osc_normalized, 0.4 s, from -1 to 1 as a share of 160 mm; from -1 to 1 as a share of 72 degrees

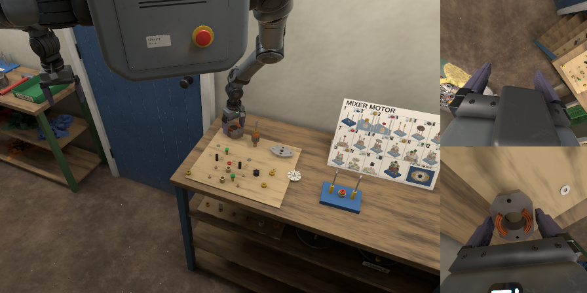R 434 -269 48, 0 0 -100, -36 93 0, 88. L 318 388 385, 0 0 -100, 0 -100 0, 94. Base. Camera -754 51 995, 74 -16 -66, -22 -98 -1

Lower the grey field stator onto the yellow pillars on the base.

[0.001, 0.001, -0.002, 0.000, 0.000, 0.000, -0.39, 0.000, 0.000, 0.000, 0.000, 0.000, 0.000, -1.00, 0.000, 0.000, 0.000]
